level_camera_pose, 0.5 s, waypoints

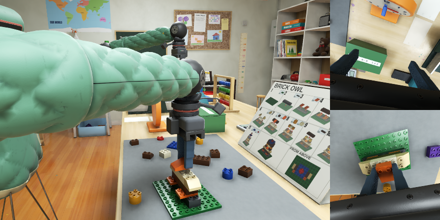R 49 250 528, 0 100 0, 33 0 -94, 30. L 70 64 1204, 0 100 0, -26 0 97, 110. Camera 358, 0 22 98, 100 1 0
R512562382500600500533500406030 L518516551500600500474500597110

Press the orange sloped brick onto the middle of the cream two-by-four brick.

R512562383500600500534500406000 L517516551
